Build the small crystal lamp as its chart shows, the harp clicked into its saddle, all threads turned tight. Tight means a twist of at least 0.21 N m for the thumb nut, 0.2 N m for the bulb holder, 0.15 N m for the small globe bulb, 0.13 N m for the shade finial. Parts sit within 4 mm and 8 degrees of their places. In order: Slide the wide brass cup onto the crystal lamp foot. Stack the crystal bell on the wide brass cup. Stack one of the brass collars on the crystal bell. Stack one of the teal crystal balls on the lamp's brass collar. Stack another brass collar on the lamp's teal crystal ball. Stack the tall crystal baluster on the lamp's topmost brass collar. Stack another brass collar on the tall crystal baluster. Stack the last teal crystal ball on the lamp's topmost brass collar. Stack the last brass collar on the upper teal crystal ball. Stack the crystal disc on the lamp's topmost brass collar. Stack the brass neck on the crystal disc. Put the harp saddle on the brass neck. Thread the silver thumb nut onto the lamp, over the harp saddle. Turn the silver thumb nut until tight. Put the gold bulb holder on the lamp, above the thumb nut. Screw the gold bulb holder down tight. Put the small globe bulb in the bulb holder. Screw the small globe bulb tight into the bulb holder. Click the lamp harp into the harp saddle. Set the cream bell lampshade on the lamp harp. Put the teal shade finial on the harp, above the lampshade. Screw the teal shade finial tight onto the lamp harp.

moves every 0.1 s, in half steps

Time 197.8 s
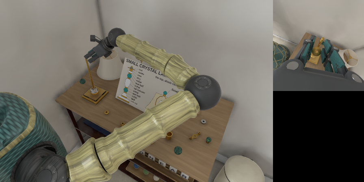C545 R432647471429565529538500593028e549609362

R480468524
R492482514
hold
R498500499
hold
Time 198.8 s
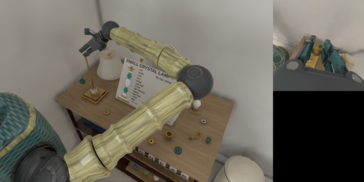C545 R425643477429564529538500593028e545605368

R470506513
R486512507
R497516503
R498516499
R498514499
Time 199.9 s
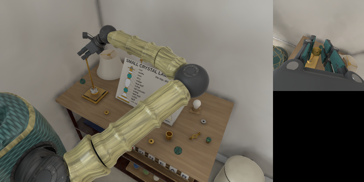C545 R422650478429564529538500593028e543607372

R500564500
R500578500
R500586500
R500588500e502534510
R500590500
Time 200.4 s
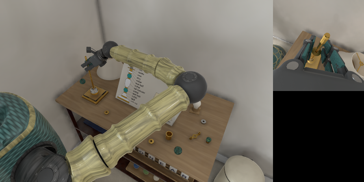C545 R422669478429564529538500593028e544617374

R498590499
R500588500
R500588500
R500588500
R500582500e494532513
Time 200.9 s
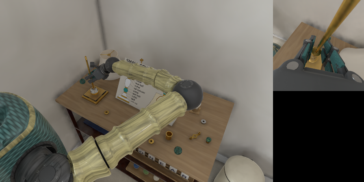C545 R422696478429564529538500593028e545630377

R500568500e496524509
R500548500e497522507
R500532500e498518505
R498522499e498512504
R500512500e499506502
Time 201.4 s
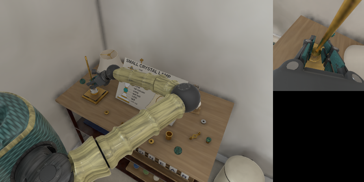C545 R422707478429564529538500593028e544635379

Re500502500
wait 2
R498502499
R498504499
R500504500
hold
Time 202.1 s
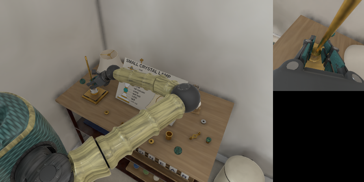C545 R422707478429564529538500593028e544636379

hold
R500500500
hold
hold
hold
R500500500500500500517
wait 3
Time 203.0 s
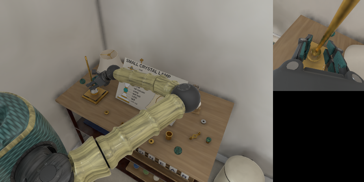C545 R422707478429564529538500593046e544636379

hold
hold
R519496491
R541492481
R566486466500498500500
R581484453500496500504
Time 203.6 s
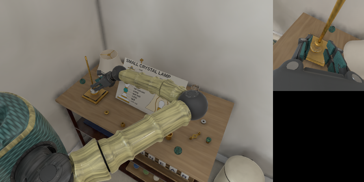C545 R433705472429564529537500593046e549637371

R586488440500496500500
R585492433498494499503e548508403
R586494431498492499500e544512403
R584496431500492500500e538514401
R585498429500494500500
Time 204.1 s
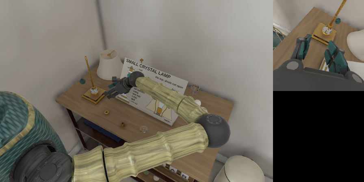C545 R454703456428565525533500594052e561640344

R586496427498494499505
R585496429498494499500
R583498428
R583498428500496500500
R585498429498494499500
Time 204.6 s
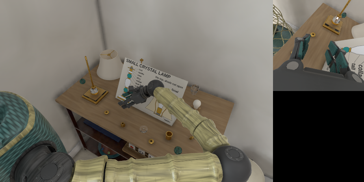C545 R480702434427565523529499596057e567642315

R585498429497494501500
R585498429
R585498429500496500500
R585496429498494499500
R585496429498494499500
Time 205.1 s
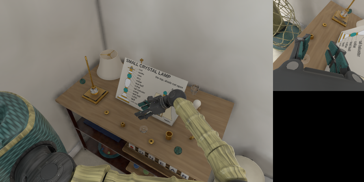C545 R503701414426564519526500597057e567643289

R585498429
R583502428498494499500
R583504428498494499500e485508432
R581512427498494499500
R580520424498492499500
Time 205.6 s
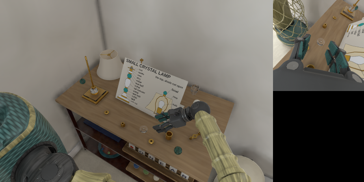C545 R525703393426565516521500598057e563643268

R578526425500492500500
R572534427498490499500
R565536429498490499500
R559532437498492499500
R546526453498494499500
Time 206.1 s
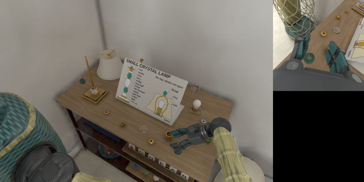C545 R542711376424565511515500599057e559644256

R530518468
R514510484500496500500
hold
hold
hold
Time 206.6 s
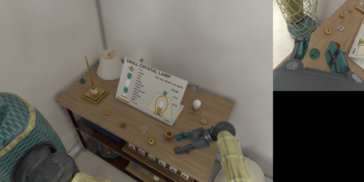C545 R546714371424564509512500599057e558644254

R500520500
R500540500498502499500
R500546500
R501538498
R498522499
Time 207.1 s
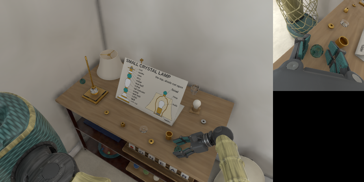C545 R547723371424564509513501599057e559645257

R497510501
hold
hold
R500498500501500498473
hold
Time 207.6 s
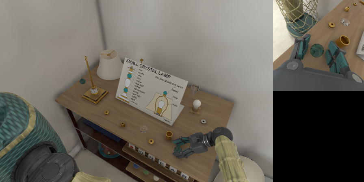C545 R547724371425565510513500599054e559646257

hold
hold
R498500499
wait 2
R497478501
R494456504
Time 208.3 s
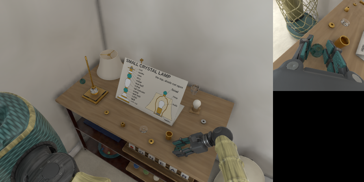C545 R547722371425565510513500599041e559645256

R482438516
R466430531
R448434547
R436442559
R431448565
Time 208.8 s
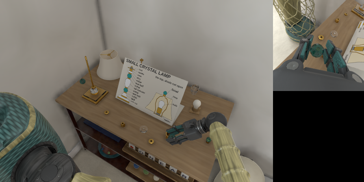C545 R536706381425565509513501599041e560643259

R430450563
R430452563
R429454565
R428456566e516500558
R429456565e513500563
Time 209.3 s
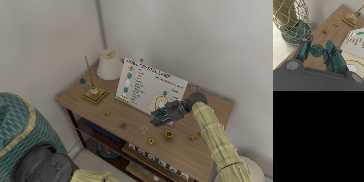C545 R517693399425565509513501599041e564640274

R430456563e512496565
R429454565
R428456566
R428456566
R429456565
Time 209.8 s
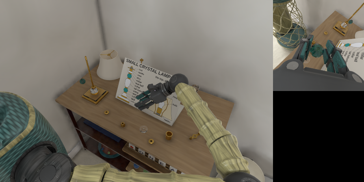C545 R498681416425565509513501599041e567637294

R429454565
R428456566
R428456566
R429456565
R429456565
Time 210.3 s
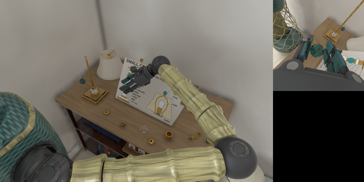C545 R479669434425565509513501599041e567630317

R429454565
R429454565
R428456566
R429456565
R431454565
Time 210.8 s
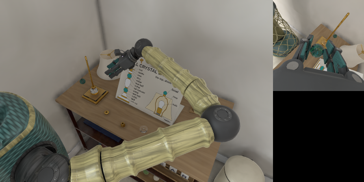C545 R462659450425566509513501599041e561622342

R429454565
R429454565
R430456563
R436458559
R443462553
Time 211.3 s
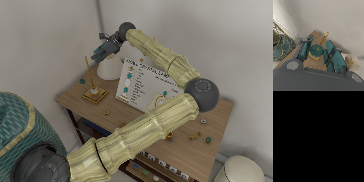C545 R441645470425566509513501599041e550614364

R458470540
R471480526
R487490514
hold
R500500500499500502500
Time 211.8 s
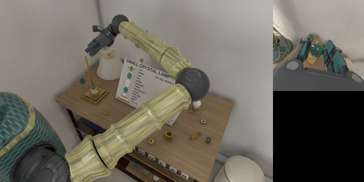C545 R435641476425565510513501599041e545611371

hold
hold
R478500501
R456500504
R444502508
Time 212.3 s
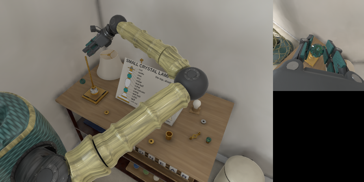C545 R430641477425565509513501599041e543611374

R448502507502500501500
R468510503
R488518501
R497520501
R498518499
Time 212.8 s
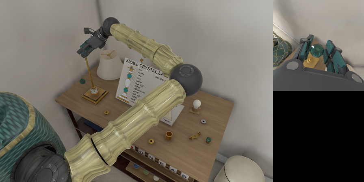C545 R423644478424565510513500599041e540612378

hold
hold
hold
hold
R500522500e500502500
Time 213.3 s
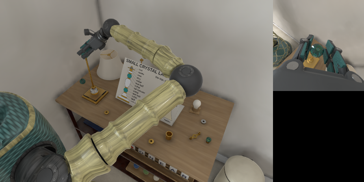C545 R422646478424565510513500599041e541612378

R500548500
R500572500
R500590500
R500598500
R500598500
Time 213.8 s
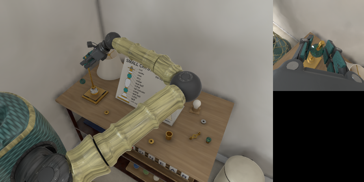C545 R422663478424564509513501599041e542622379

R500598500e501542507
R500598500
R500598500
R500594500
R501580498
